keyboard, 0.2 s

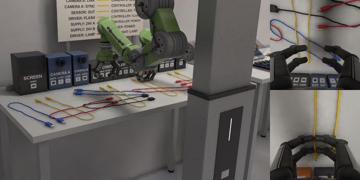R 70 554 1902, 0 100 0, -81 0 -59, 0, tips 18 -9 131, 18 5 131, -18 9 129, -18 -9 129. L -127 466 1633, 0 100 0, -81 0 -59, 40, tips 18 28 130, 18 -27 130, -18 -27 130, -18 27 130. Base. Camera 551, 1 30 95, 100 -2 0

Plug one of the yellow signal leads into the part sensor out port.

R> thumb 0 5 -3 index 0 -6 -5 middle 0 -6 -4 ring 0 6 -4
